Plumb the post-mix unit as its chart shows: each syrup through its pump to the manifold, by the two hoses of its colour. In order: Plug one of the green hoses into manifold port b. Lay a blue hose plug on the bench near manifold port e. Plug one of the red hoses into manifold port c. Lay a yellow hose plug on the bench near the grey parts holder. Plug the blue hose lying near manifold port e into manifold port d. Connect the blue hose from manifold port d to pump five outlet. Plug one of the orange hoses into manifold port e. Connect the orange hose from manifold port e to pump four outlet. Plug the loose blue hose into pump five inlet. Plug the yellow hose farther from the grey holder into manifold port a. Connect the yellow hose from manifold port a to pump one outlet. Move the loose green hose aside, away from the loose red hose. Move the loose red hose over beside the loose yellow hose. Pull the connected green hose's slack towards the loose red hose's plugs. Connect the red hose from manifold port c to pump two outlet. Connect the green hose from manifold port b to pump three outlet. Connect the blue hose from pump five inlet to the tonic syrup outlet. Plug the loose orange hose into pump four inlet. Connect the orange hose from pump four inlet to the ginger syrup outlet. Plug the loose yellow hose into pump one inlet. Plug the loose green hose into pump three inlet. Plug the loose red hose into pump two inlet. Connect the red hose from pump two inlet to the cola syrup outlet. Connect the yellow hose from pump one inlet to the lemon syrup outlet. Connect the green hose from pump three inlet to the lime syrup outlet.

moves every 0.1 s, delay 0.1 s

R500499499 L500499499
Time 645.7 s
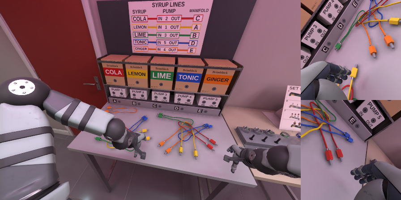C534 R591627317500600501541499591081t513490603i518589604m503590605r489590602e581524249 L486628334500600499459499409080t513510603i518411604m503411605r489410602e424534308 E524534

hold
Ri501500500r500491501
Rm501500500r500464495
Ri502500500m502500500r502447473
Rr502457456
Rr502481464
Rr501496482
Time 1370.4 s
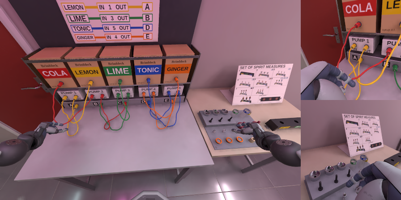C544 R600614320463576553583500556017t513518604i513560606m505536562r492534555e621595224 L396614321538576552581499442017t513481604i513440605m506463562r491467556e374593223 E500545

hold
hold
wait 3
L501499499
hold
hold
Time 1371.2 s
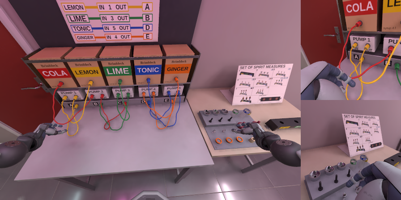C544 R600614320463576553583500556017t513518604i513560606m505536562r492534555e621595224 L395614320537577552581500442017t513481604i513440605m506463562r491467556e374593223 E500545

hold
hold
hold
hold
hold
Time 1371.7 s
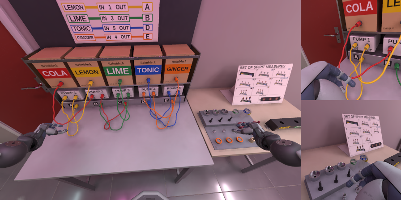C544 R600614320463576553583500556017t513518604i513560606m505536562r492534555e621595224 L395614320537577552581500442017t513481604i513440605m506463562r491467556e374593223 E500545

hold
hold
hold
hold
hold
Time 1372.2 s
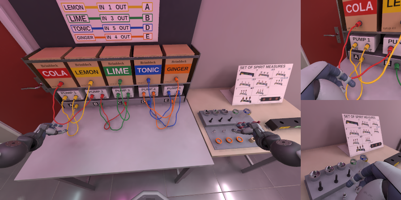C544 R600614320463576553583500556017t513518604i513560606m505536562r492534555e621595224 L395614320537577552581500442017t513481604i513440605m506463562r491467556e374593223 E500545

done
